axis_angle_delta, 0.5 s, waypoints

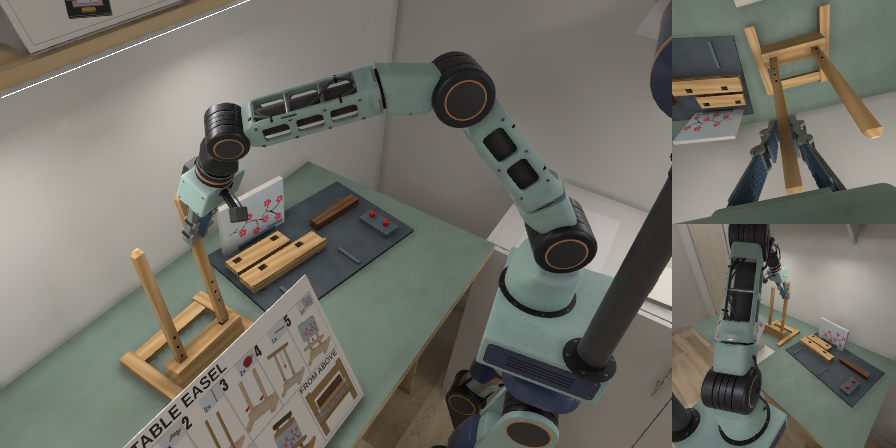R 655 245 301, 39 -6 -92, 15 99 0, 19. Base. Camera 116 850 1003, 29 -70 -66, -91 -41 4

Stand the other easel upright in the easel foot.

position: -0.2 0.1 -1.3; gripper: 0.0
